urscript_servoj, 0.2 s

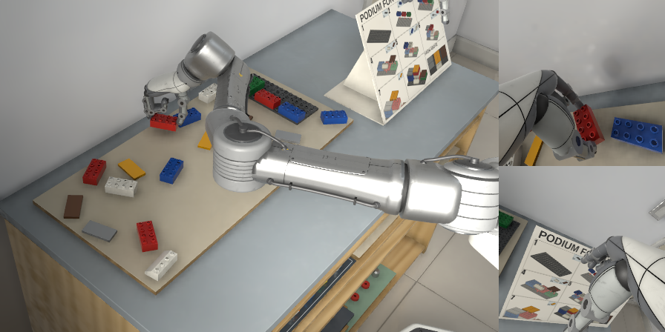R joints 83 60 -40 101 -109 100 -128, 610 -176 299, 0 0 -100, 100 0 0, 104, tips 9 -10 133, 25 112 135, 7 113 135, -11 113 131. L joints 68 61 -69 82 51 -80 89, 781 443 58, 0 0 -100, -67 -74 0, 38, tips 12 -13 134, 17 -87 135, 7 -47 74, -11 -44 65. Torso joints 573. Base. Camera -295 985 979, 60 -45 -66, -54 -84 9
servoj([1.4554, 1.0517, -0.7011, 1.7594, -1.8957, 1.7451, -2.2370]) # right
rq_move(0) # right
set_thumb([0.009, -0.010, 0.133]) # right
set_index([0.025, 0.112, 0.135]) # right
set_middle([0.007, 0.113, 0.135]) # right
set_ring([-0.011, 0.113, 0.131]) # right
servoj([1.1903, 1.0599, -1.2128, 1.4357, 0.8819, -1.3892, 1.5455]) # left
rq_move(162) # left
set_thumb([0.012, -0.013, 0.134]) # left
set_index([0.017, -0.087, 0.135]) # left
set_middle([0.007, -0.047, 0.074]) # left
set_ring([-0.011, -0.044, 0.065]) # left
set_torso([0.573])
set_base([0.000, 0.000, 0.0000])

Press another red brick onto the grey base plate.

servoj([1.4578, 1.0517, -0.7005, 1.7563, -1.8945, 1.7464, -2.2391]) # right
servoj([1.2459, 1.0494, -1.2252, 1.5047, 0.9076, -1.4234, 1.5366]) # left
rq_move(198) # left
set_thumb([0.013, -0.030, 0.132]) # left
set_index([0.017, -0.072, 0.134]) # left
set_middle([0.007, -0.047, 0.071]) # left
set_ring([-0.011, -0.045, 0.062]) # left
set_torso([0.572])
